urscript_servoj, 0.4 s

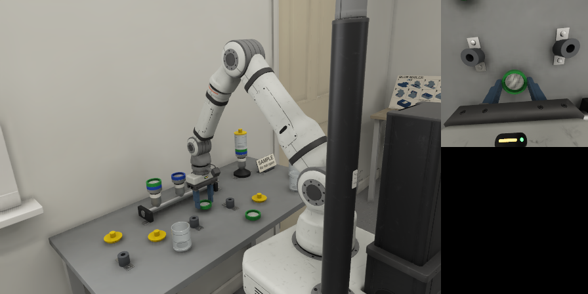R joints -7 36 112 0 32 -1, 551 60 30, 0 0 -100, -15 99 0, 54. Torso joints 476. Base. Camera -382 613 585, 78 -54 -30, -58 -81 -6
servoj([-0.1226, 0.6296, 1.9516, -0.0049, 0.5638, -0.0205])
rq_move(130)
set_torso([0.476])
set_base([0.000, 0.000, 0.0000])

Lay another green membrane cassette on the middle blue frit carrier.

servoj([-0.1277, 0.4945, 1.8801, -0.0037, 0.7714, -0.0168])
rq_move(153)
set_base([0.000, 0.000, 0.0001])
